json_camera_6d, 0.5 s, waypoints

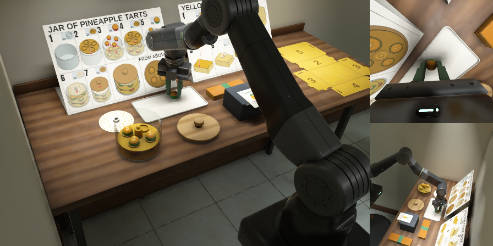R -40 -114 1273, -4 78 63, 96 20 -19, 29. Base. Camera 739, 4 -78 -63
{"arm": {"position": [-0.040, -0.114, 1.273], "rotation": [0.276, -0.594, 0.756, 0.960, 0.203, -0.192], "gripper": 0.029}, "base": [0.000, 0.000, 0.000]}

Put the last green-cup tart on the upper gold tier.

{"arm": {"position": [-0.098, -0.090, 1.084], "rotation": [0.277, -0.594, 0.755, 0.960, 0.204, -0.191], "gripper": 0.029}, "base": [0.000, 0.000, 0.000]}
